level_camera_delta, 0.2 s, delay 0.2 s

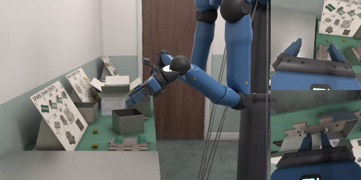R 103 350 1878, -36 93 0, 0 0 -100, 31. L -18 245 1056, -81 57 8, 10 0 100, 94. Base. Camera 512, 0 19 98, 100 1 0

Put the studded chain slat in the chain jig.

R500499499500500500469 L500500499500500500500 B491593542
